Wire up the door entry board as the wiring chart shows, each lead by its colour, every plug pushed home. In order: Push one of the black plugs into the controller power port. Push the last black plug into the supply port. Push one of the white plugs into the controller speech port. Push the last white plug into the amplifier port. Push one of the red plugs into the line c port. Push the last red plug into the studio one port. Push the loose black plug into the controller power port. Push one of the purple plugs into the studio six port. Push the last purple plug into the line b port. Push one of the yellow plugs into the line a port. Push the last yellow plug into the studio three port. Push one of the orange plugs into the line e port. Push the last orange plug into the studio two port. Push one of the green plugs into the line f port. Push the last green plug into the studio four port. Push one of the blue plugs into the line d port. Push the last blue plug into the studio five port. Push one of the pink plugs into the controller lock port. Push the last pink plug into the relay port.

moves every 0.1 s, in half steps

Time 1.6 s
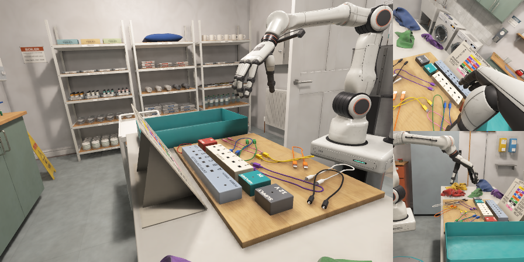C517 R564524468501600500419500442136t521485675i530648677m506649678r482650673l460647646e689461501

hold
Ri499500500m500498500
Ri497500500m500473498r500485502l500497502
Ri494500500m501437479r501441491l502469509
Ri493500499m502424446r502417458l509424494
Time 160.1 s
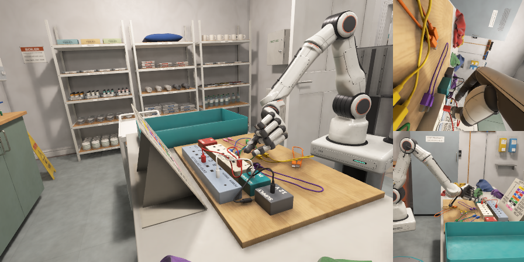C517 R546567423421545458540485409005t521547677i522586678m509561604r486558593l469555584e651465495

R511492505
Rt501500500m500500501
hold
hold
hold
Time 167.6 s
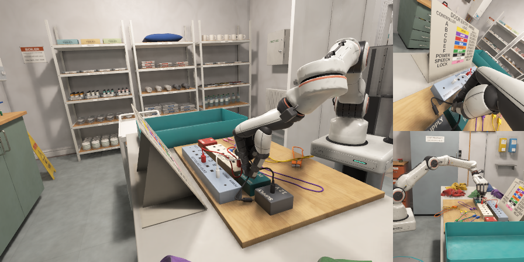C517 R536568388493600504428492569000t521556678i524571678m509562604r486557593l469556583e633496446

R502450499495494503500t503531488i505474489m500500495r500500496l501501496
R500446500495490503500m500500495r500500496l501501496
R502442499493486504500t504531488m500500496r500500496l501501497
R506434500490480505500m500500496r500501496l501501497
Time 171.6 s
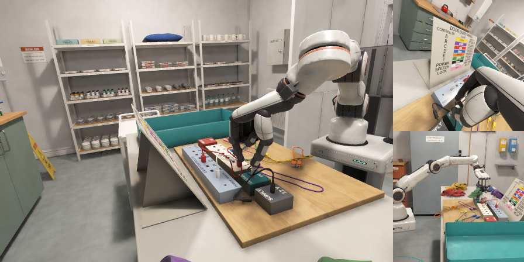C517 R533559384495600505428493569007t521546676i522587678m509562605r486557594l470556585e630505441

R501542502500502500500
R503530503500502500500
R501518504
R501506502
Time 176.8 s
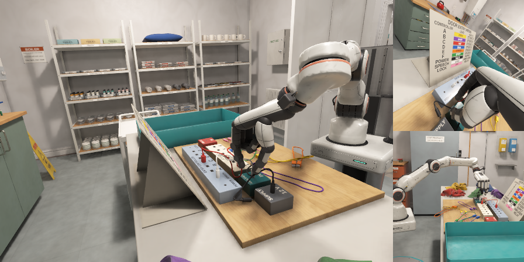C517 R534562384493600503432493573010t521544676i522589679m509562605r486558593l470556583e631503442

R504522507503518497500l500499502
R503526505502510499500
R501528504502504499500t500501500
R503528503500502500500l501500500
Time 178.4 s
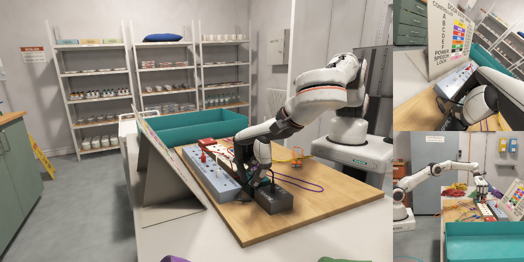C517 R535573385495600505438493578001t521550676i523582679m509562605r486557594l470555585e628510439

Rt500503500i501495500
Rt500503501i500494500
Rt500503500i501494499
Rt500504500i501493499
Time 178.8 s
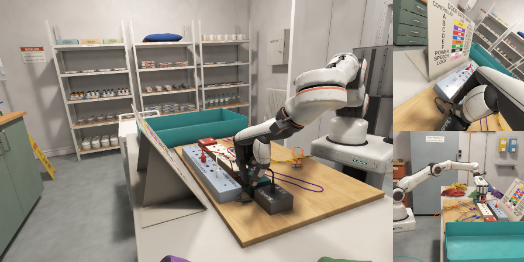C517 R535573385495600506438493578000t522554677i524575679m509562605r486557594l470555585e628510439

Rt500505500i501495499
Rt500505500i501495499
R501494502t500507500
R501488504t500507499
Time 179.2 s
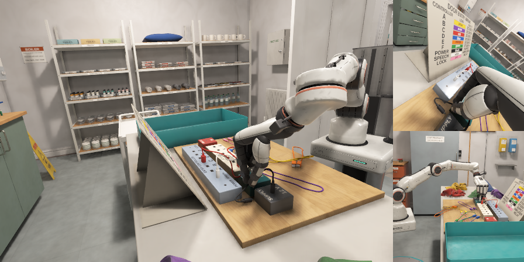C517 R535573385495600506438493578000t522556678i524574679m509562605r486557594l470555585e628510439

R499482504t500507499i500497499
R499476502t500511496i501489496m500500498r500500498l500500499
R501476502t501518493i502482493m500499495r500500496l501500496
R501480502t502524491i504478491r500500496
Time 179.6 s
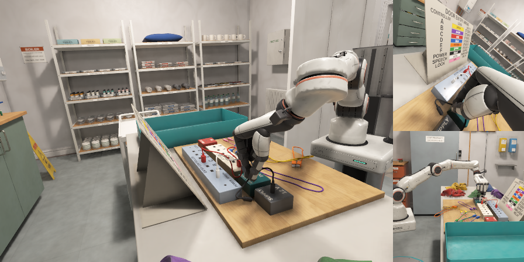C517 R535568385495600505438493578000t521555678i524569677m509562602r486557591l470555582e628510439

R501484502m500500495r500500496l501501496
Rm500500495r500500496l501501496
Ri503483493m500500496r500500496
Rm500500496r500501496l500501497
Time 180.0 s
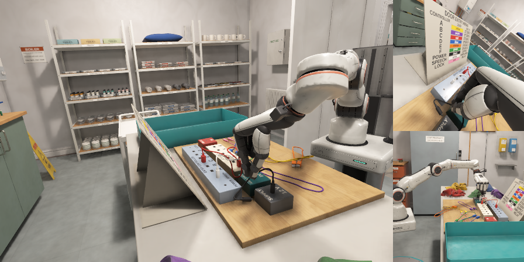C517 R535567385495600505438493578000t521555678i532566677m509561596r486557586l470556577e628510439

Rt500505498i495504501m500500496r500501496l500501497
Ri490510502m500501500r499502500l500501500
Rm500500506r499500504l500499504
Rt509500501m500500508r500500507l500498506
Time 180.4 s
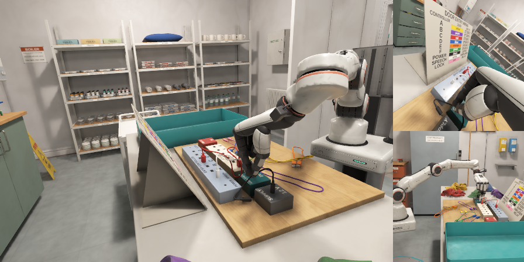C517 R535567385495600505438493578000t511559675i525566676m509562596r486558586l470557577e628510439

Rt509500501i499508502m500500507r500499506l501498506
Rm500500505r500500504
Rt509500501i500509503r500500503l500500502
R501498504t509499501l500500501
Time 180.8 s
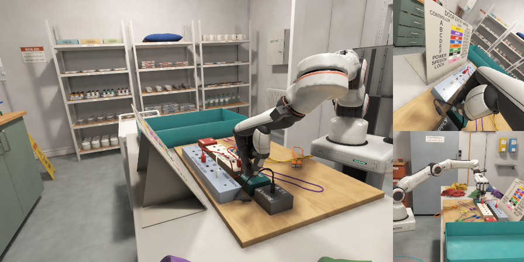C517 R535567385495600505438493578000t511559675i526568677m509562604r486557593l470555583e628510439

R500498506i500509502m500500501l500500501 B501501500
R501498511t506499500 B502503500
R502498513t502502499i501500500 B503504500
R502498515t502502499i500503500 B505505500
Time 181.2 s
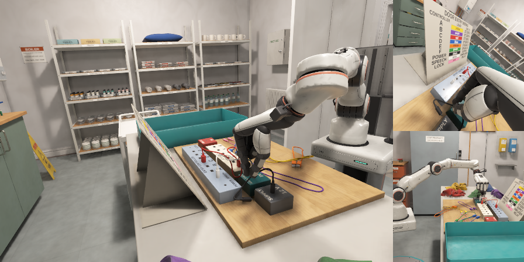C517 R535567385495600505438493578000t517556676i526571678m509562605r486557593l469555584e629508439

R502498520t502503499m500500499r500500499 B506507500
R502498521i499503500l501500499 B506508500
R503496524t502504499i500503500m500500499 B507509500
R504498528m500500499r500500499 B508510500
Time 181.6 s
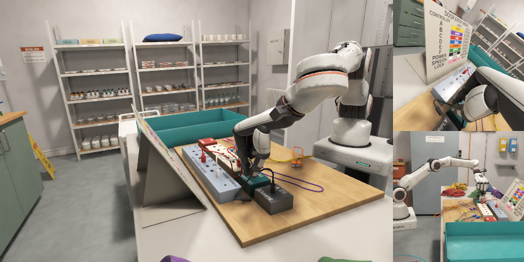C517 R535567385495600505438493578000t517556676i526571678m509562604r486557593l470555583e630502438

R503498530m500500499r500500499l500501499 B509511500
R503498530t502503499m500500499 B509511500
R503496532r500500499 B510512500
R503498532m500500499 B510512501
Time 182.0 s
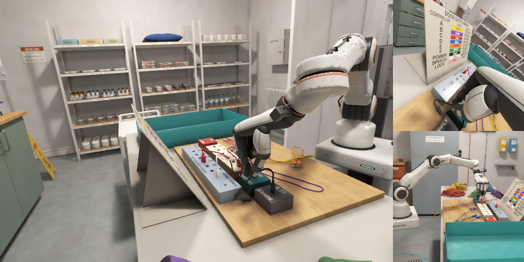C517 R535567385495600505438493578000t517555676i526570678m509562603r486557591l470556582e631495436

R502496534t502504499 B510512501
R505498533m500500499r500500499l500500499 B510512500
R505498533m500500499 B510513500
R503498532m500500499r500500499 B510512500
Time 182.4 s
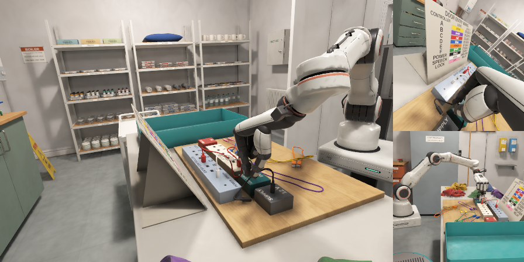C517 R535567385495600505438493578000t517555676i526570678m509562602r486557591l469556582e633490433

R503498532m500500499l501500499 B509511500
R501498530t502503499i500504501r500500499 B508511500
R503498526 B508510500
R504498522 B507509500
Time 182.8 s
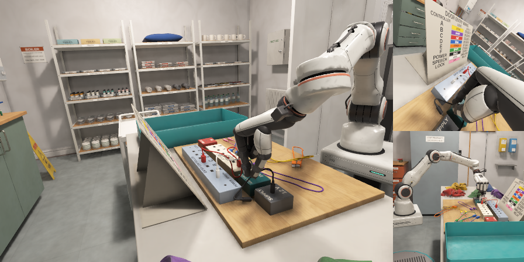C517 R535567385495600505438493578000t517555676i526571678m509562601r486557590l470556581e634486431

R502498521m500500499 B506508500
R502496520r499501499l500500499 B506507500
R501498517m500500498r499501498 B505505500
R500498513 B503504500
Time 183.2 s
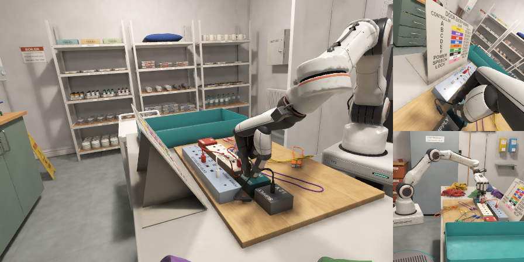C517 R535567384495600505438492578000t517555676i526571678m509562600r486558589l470556580e635484429

R501498509r500500499 B502503500
R503498505
hold
hold
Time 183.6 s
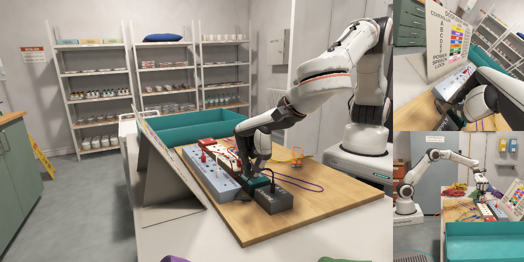C517 R535567385495600506438492578000t517555676i526571678m509562599r486558588l470556580e635483429

hold
Ri500504501
Ri502504501
R499498502500508500500t501499499i501507501m500500501r500500501
R497500503501516498500t501492500i500514502m500500504r500500503l501500502
R494500505503524497500t501486500i499521503m499500506l500500502
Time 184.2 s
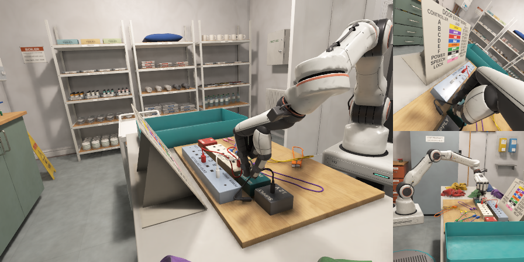C517 R535567385496600506443493582000t518553675i527576679m509562601r486558589l470556580e633485427

R493500504503528497500i497517500r500500503l500500502
R493502502501530496500t501494500i497507498r500500503l500500503
R495504503501528496500t501500500m500500501
R497502503501522496500r500499502
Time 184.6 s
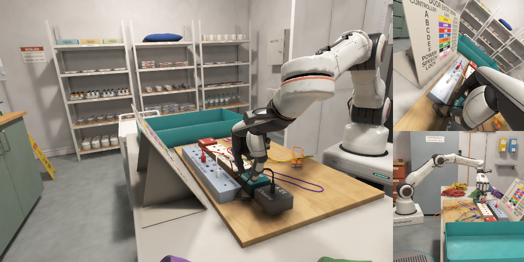C517 R534568385499600508462492592012t519542676i524590678m508562605r486558593l469556584e626495422

R499502504501514498500t501502501l501499501
R499500504501508498500i499500501
hold
R501498502500500500500t501501500i499500500
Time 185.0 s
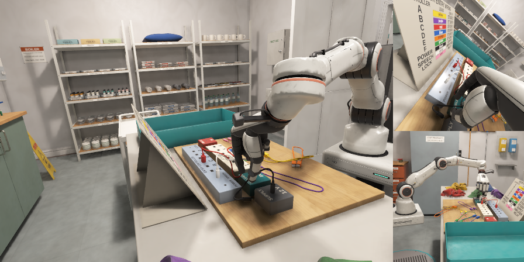C517 R533568385501600508469492595011t520544677i524591679m508562605r486557594l470555585e623500420

hold
Ri499500500
hold
Ri499500500
R500504500
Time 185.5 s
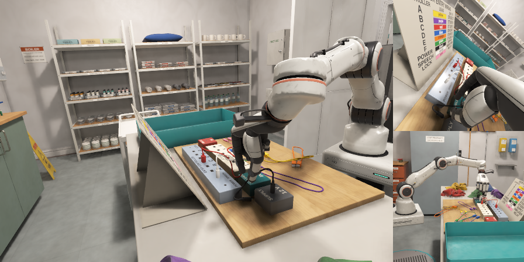C517 R533568385501600508469492595010t521544676i522590679m509562605r486557594l470555585e623499420

R498508499
R498514499
R499516502
R501518502
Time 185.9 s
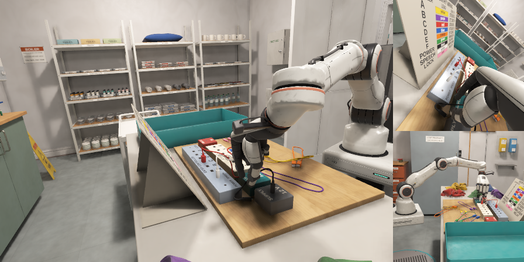C517 R533572385501600509469492595010t521544676i522590679m509562605r486557594l470555585e623501420

R499518502
R501518502
R501518502
R501512502
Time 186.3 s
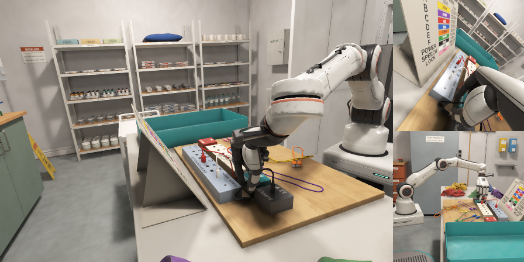C517 R533576385501600509469492595010t521544676i522590679m509562605r486557594l470555585e622501419

R502508501
R502504501500500500500
Ri500499500r500501499
hold
Rt501502500i500496499
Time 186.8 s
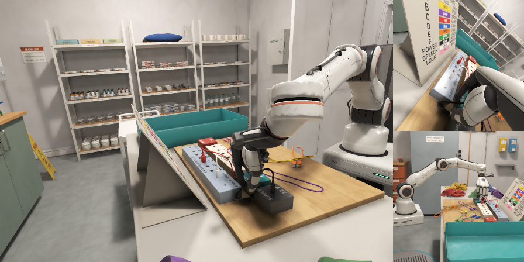C517 R533576385501600509468492595010t521544676i522590679m509562605r486557594l470555585e622502419

Rt501504500i500493499
Rt500504500i500494500
Rt500504500i500496500
Rt500504500i500495500
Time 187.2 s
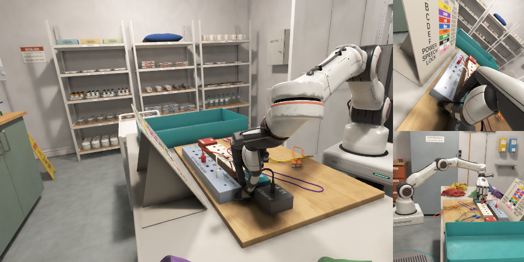C517 R533576385501600509468492595002t521549676i523583678m509562605r486558594l470555585e622502419

Rt500504500i500495500
Rt500504500i501495500
Rt500504500i501494500
Rt500504500i501494500
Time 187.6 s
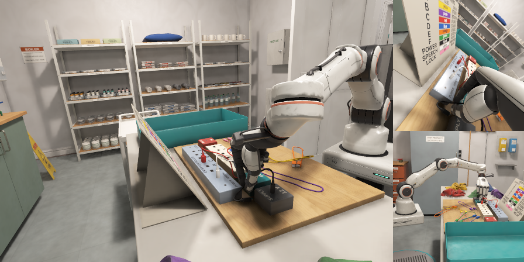C517 R533576385501600509468492595000t521553677i523578679m508562605r486558594l470555585e622502419

Rt500505500i501494499
Ri501494498
Rt500503499
Rt500508497i501492497m500500499r500500499l500501499
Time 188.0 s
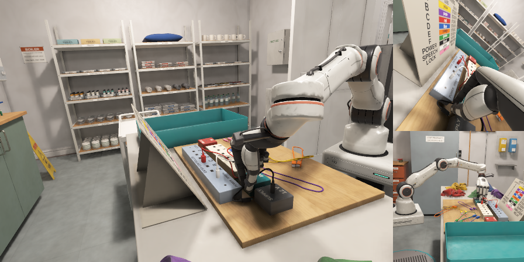C517 R533576385501600509468492595000t522554678i524573678m508562605r486558594l470555585e622502419

Rt501514496i502487496m500500495r500500496l501500496
Rt500518495i502485495l501501496
Rm501500495r500500496l501501496
Rm501500496r500500496l501501496
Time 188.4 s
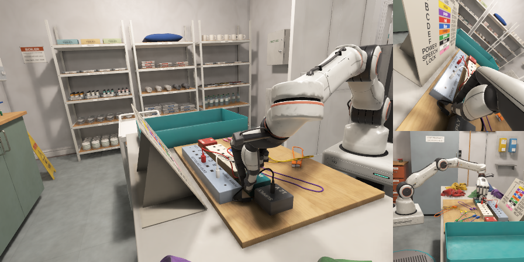C517 R533576385501600509468492594000t522555677i524571678m509562600r486558590l470556581e622502419

R501498502t501515495m500500496r500500496
R501492502m500500496r500501496l500501497
R502486501m500500496r500501496l500501497
R502478501m500500496r500501496l500501497
